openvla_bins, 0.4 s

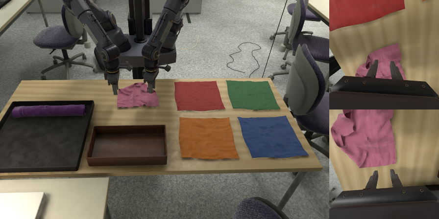R -258 -103 1362, -1 74 67, 4 67 -74, 35. L -69 -113 1393, -1 74 67, -29 64 -71, 34. Base. Camera 927, 1 -74 -67

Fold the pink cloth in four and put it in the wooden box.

139 140 134 128 128 128 81 142 145 119 128 90 93 80 128 128 128
